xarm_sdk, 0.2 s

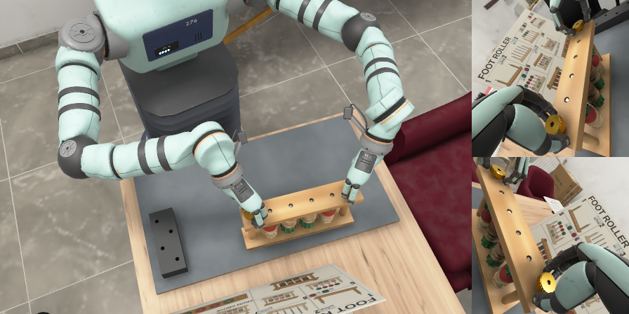R 629 -45 168, -1 0 -100, 97 26 -1, 29, tips 12 19 104, 18 60 105, 3 60 105. L 677 182 167, 0 1 -100, -61 79 1, 30, tips 14 -19 105, 18 -61 105, 3 -62 105. Camera 990 -202 1077, -47 18 -86, 43 90 -5
right.set_servo_cartesian([629.2, -44.7, 167.9, -179.6, 0.1, 105.0])
right.set_gripper_position(303)
right.move_thumb(11.7, 18.8, 104.1)
right.move_index(18.2, 60.0, 105.1)
right.move_middle(3.0, 60.2, 104.6)
left.set_servo_cartesian([677.0, 181.8, 166.9, 179.2, 0.3, -142.4])
left.set_gripper_position(319)
left.move_thumb(14.0, -18.7, 104.6)
left.move_index(18.2, -61.1, 105.1)
left.move_middle(3.1, -62.1, 104.8)

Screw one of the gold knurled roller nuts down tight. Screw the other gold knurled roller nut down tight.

right.set_servo_cartesian([629.7, -44.9, 167.8, -179.8, 0.0, 132.5])
right.set_gripper_position(336)
right.move_thumb(12.2, 17.3, 104.1)
right.move_index(18.2, 61.1, 105.1)
right.move_middle(3.0, 60.7, 104.6)
left.set_servo_cartesian([676.4, 181.4, 167.0, 179.8, 0.3, -115.4])
left.set_gripper_position(344)
left.move_thumb(13.5, -17.2, 104.6)
left.move_index(18.2, -61.6, 105.1)
left.move_middle(3.1, -62.2, 104.8)
